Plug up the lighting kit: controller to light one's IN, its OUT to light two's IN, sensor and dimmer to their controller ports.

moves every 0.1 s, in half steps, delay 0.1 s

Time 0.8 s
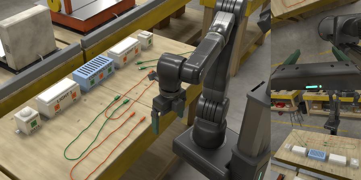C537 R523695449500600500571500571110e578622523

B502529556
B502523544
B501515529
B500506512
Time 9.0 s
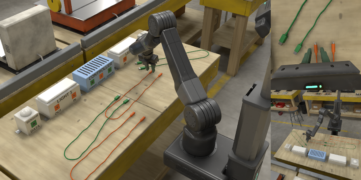C537 R517781662514596522584500446030e526663581

hold
hold
R499498498500500500470
hold
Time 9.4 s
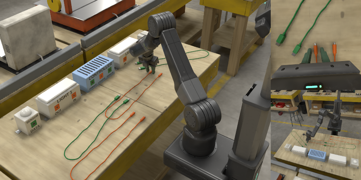C537 R517781662514596522584500446030e526664582

hold
hold
hold
hold
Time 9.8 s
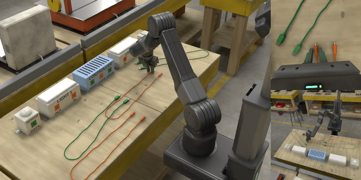C537 R517781662514596522584500446012e525664582

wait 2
R499474498500494500500
R497448497500484500500
R485428495500476500500
R468426491500470500500
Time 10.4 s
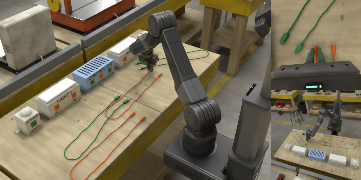C537 R515772662512596524589500455011e527658578

R440442485500466500500
R418464479500464500500
R409482465500464500500
R409492450500466500500
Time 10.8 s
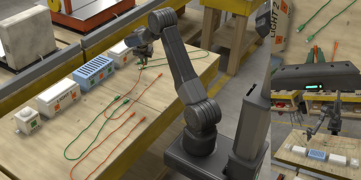C537 R502764659506596526597500476011e523654571

R415496437500466500500
R421496430498466501500
R427498424498468501500
R430498420500468500500
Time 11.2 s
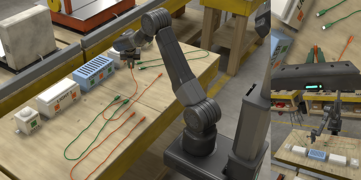C537 R484763645500597526600499502011e517651562

R429498418501468502500
R431498418499468503500
R431498418498468501500
R431498418500468500500
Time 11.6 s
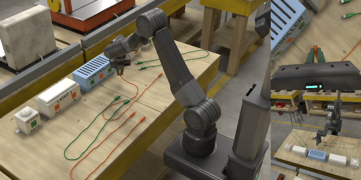C537 R468763628493597525597500526011e512648553

R431498418500468500500
R433498419500468500500
R433498419498468501500
R433500419498468501500
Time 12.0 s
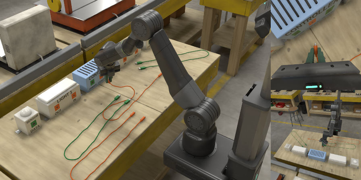C537 R453763610488597523588499548011e507647544

R432500420500466500500
R432500420500466500500
R430504422498468501500
R432510430498470501500
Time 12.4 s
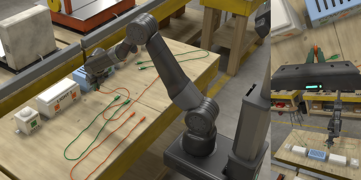C537 R438764593483597519573499568011e502647536

R441514448500474500500
R456514466501482502500
R479510485499490503500
R494502496
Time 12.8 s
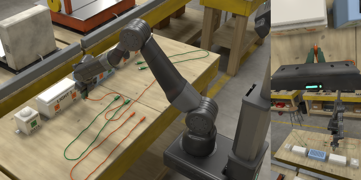C537 R426767583480597516561500579011e496651533

hold
hold
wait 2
R505498502
hold
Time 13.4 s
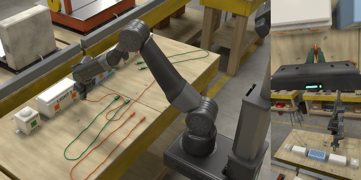C537 R426767583479597515560500580011e496651533

hold
R503498501
hold
R499500503
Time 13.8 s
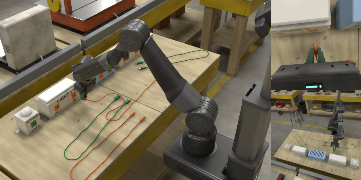C537 R426767584479597515560500580011e496651534

R483508511
R469518521
R466516522502498499500
R473508519
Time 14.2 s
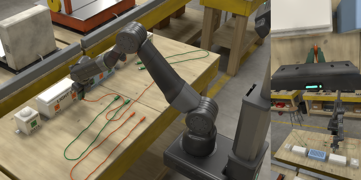C537 R420770588480597516559499580011e492656536

R478502515
R482500514
R485498512
R485498512501500502500
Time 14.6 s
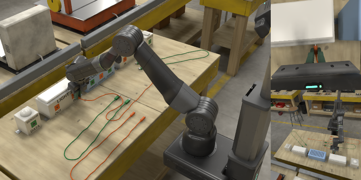C537 R416770590480597515559499580011e489659538

R482498514502500506500
R482498514
R487498511
R487498511504500505500
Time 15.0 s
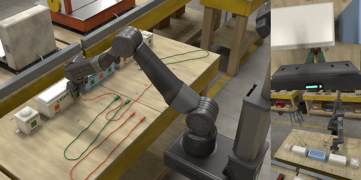C537 R415770591480597515559500580011e488661538

hold
hold
R494498507
R499498503504500505519
R501498502
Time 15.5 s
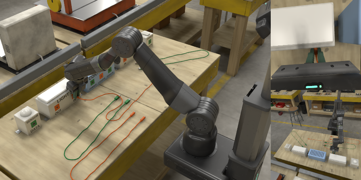C537 R415770591479597516559500580011e489660538

hold
hold
R504494499
R509474494
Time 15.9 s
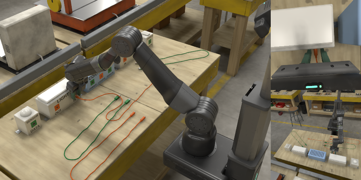C537 R415771592478596517560500580030e489659538

R519454494500502500500
R544448508500512500500
R569458527500522500500
R585478542500530500500
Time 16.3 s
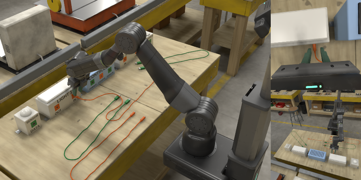C537 R424761593479596519566499575030e497652537

R593496549500534500500
R594504553497536499500
R595502555499536498500
R596502552500536500500
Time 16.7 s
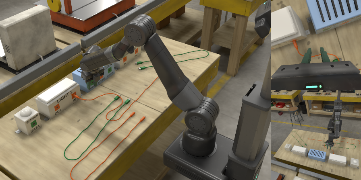C537 R443761605485596523583500555030e505647541

R596502552500536500500
R596504552500536500500
R593504551500536500500
R593502551499534498500
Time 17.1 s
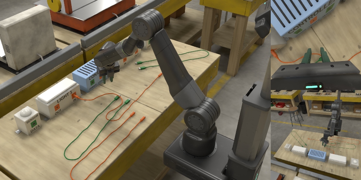C537 R464762616491596525595501531030e512645547

R595502550499534498500
R595502550502536499500
R595502550502536499500
R593504551499536498500
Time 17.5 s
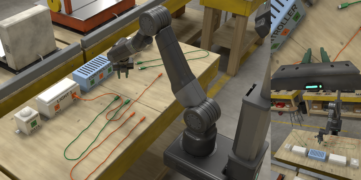C537 R482763626498596527600500508030e519644553

R593504551499536498500
R593502549500536500500
R593502549500536500500
R593504549500536500500
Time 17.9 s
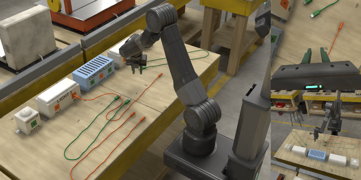C537 R502764637505597525598500481030e526645560

R593506549500534500500
R589514546500534500500
R581524541502534499500
R564530531501528497500
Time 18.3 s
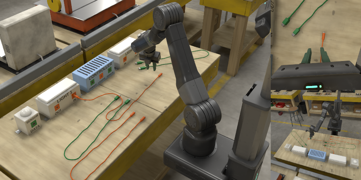C537 R521766648511597523590500457030e532649569

R544530519499522498500
R523518508500512500500
hold
hold
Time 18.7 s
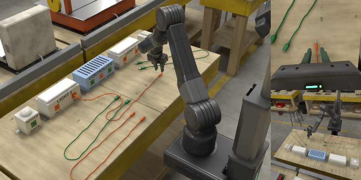C537 R530772652514597521583500445030e534652574

hold
hold
hold
R499498496
R498498494
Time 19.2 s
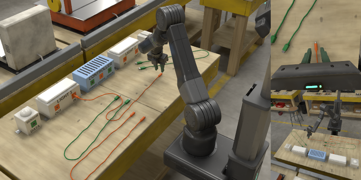C537 R529772652514597521584500445030e534652574

hold
hold
hold
R503518501
R505538502
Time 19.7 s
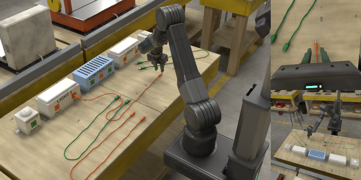C537 R529774652514597521584500445030e533652574

R506544504502502499500
R505536502
R502520499
hold
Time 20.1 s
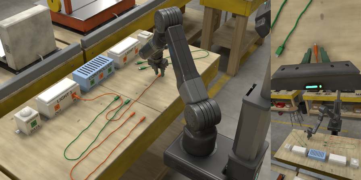C537 R530781653515597522583500444030e532657578

R499498498
R501498497501500502470
hold
R501498497500500500500
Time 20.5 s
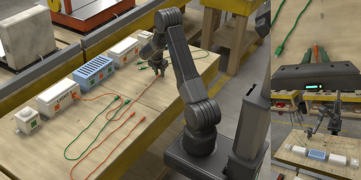C537 R530781653514597522583500444014e532657578

hold
R499498498
hold
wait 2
R499480498500492500500
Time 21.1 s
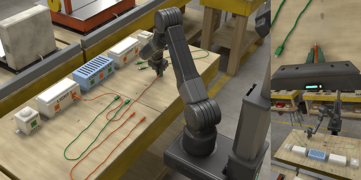C537 R530781653514597522583500445011e532657579

R499460498500482500500
R494444496500474500500
R487440494500468500500
R475446491500464500500
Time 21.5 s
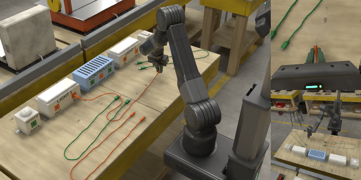C537 R529771653510597524592500460011e535651573

R464458486500462500500
R449472479500464500500
R438482475500464500500
R431490472500464500500
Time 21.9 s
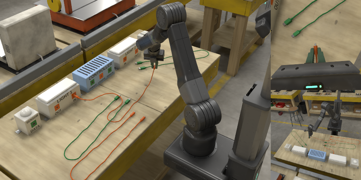C537 R518765649504597526599500487011e533647567

R428494470500464500500
R426496471500464500500
R425496469501462502500
R425498469501462502500
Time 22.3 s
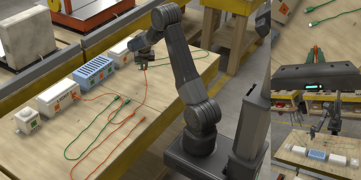C537 R502764643496597526599500515011e527646563

R425496469500464500500
R424496470498464501500
R424498470498464501500
R425498469500464500500
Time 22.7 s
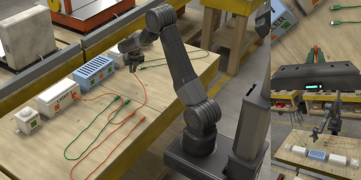C537 R485764637490597523591500541011e522647560

R427496469501464502500
R428500470501464502500
R428504475500462500500
R428510477500464500500
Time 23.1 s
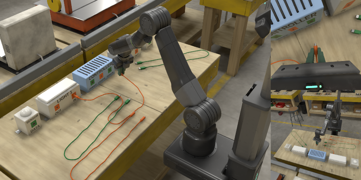C537 R469764631484597520576500565011e515649558

R434516481498466501500
R447516486500472500500
R462516491501478502500
R481508495501488502500
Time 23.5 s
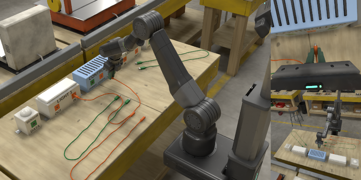C537 R457768628480597516561500579011e509653558

R495502498
hold
R502498499
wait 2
R502498499
R503498501
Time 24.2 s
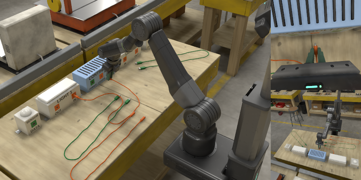C537 R457768629479597516560500580011e509654559

hold
hold
hold
R488506507
R474512517
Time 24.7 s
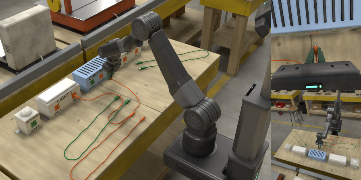C537 R456769629479597516560500580011e508655559

R471510520
R478504515
R483498511
R487498510
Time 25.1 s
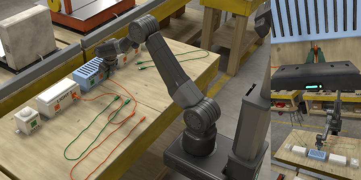C537 R450771633479597515560500580011e505659562

R487498510
R485498510501500502500
R483498511503500503500
R482498514504500505500
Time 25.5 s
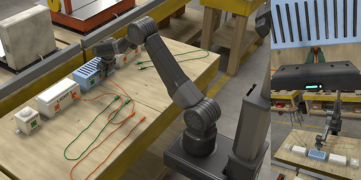C537 R448770635480597515560500580011e504661563

R485498510
hold
hold
R493498505
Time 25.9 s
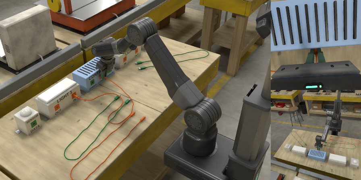C537 R448770635480597515560500580011e503662563

R500498500504500505519
hold
hold
hold
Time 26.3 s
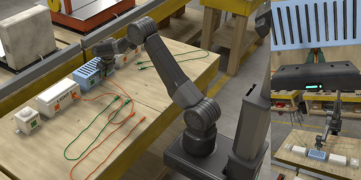C537 R448770635478596516560500580015e504661563

R499498498
hold
R503494497
R509476494
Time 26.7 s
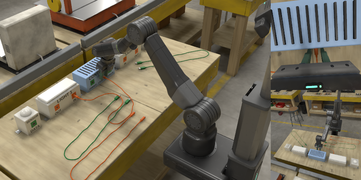C537 R448770635478596517560500580030e504661563

R515456488500504500500
R524450469500514500500
R534460450500524500500
R535476441500532500500
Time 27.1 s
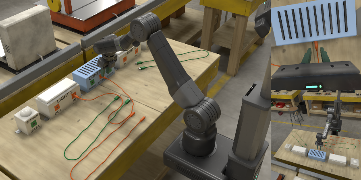C537 R454761628480596519569500572030e509652556

R535494441499536498500
R534504444499536498500
R533504442500536500500
R533502442500536500500
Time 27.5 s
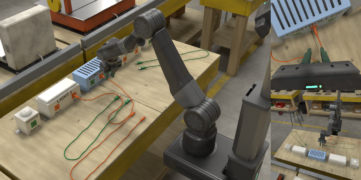C537 R461761615486596524586500551030e512645548

R535502441498536501500
R535504441498536501500
R533504442499536498500
R533504442499536498500
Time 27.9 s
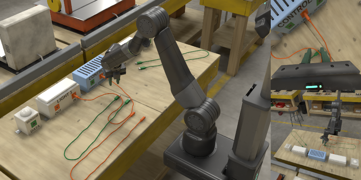C537 R467762604492596526596500529030e515641540

R535502441500536500500
R535502441500536500500
R535504441498536501500
R535504441498536501500
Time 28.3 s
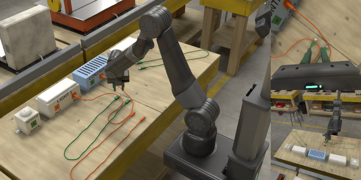C537 R475763590500596527600500499030e517637534

R535504441500538500500
R535504441500536500500
R533504442498536501500
R534508444498536501500
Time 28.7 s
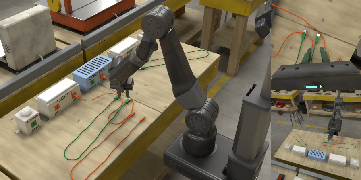C537 R482764578507597525596500472030e519634528

R532514444500536500500
R531520447500536500500
R528526452498534501500
R522526463497530499500
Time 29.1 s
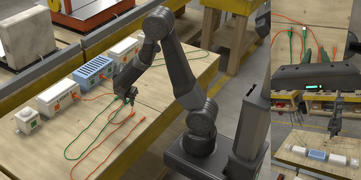C537 R488769567513597522586500448030e518634524

R516522474499522498500
R509514486500512500500
hold
hold
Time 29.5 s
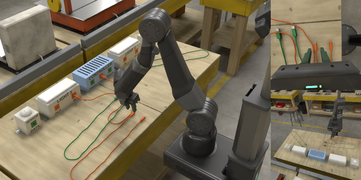C537 R489772564515597521581500442030e515635523

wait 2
R503512503500498500490
R505526507
R505530507498498501500
R503526503
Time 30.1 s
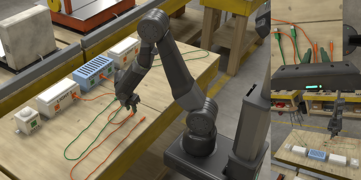C537 R489776566515597521582500443030e512638526

R504522499
R504520499
R502510499
hold
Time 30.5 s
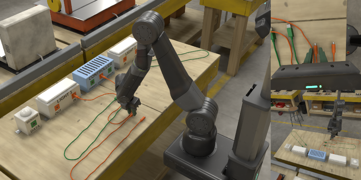C537 R490780566515597521582500443020e509640527

hold
R502500499500500500480
hold
hold
hold
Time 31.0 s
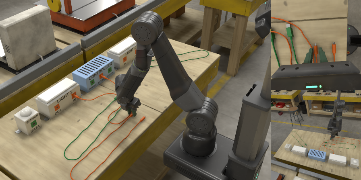C537 R490780566515597521582500443011e508640527

hold
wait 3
R503492501501492502500
R503486501501484502500
R501480504500474500500
